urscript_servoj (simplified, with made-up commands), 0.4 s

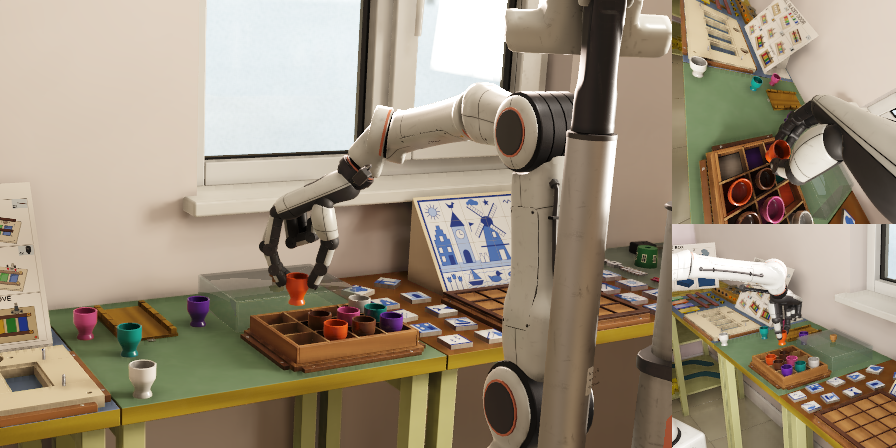R joints 24 0 104 19 64 -83, 591 -96 907, 3 2 -100, 90 44 4, 31, tips 22 39 177, 34 92 178, 8 90 177, -14 59 81, -31 59 74. Torso joints 281. Base. Camera -564 1143 1382, 64 -74 -22, -75 -66 4
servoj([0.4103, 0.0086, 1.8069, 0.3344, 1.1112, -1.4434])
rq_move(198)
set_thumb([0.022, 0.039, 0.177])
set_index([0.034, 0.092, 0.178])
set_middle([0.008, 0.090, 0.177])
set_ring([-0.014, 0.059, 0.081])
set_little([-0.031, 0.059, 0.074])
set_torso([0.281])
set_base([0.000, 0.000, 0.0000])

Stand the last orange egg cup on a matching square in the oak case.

servoj([0.5642, 0.1509, 1.6806, 0.3418, 1.2024, -1.6229])
rq_move(226)
set_thumb([0.023, 0.052, 0.174])
set_index([0.033, 0.085, 0.177])
set_middle([0.009, 0.086, 0.176])
set_ring([-0.014, 0.061, 0.079])
set_little([-0.030, 0.059, 0.073])
set_base([0.000, 0.000, -0.0001])
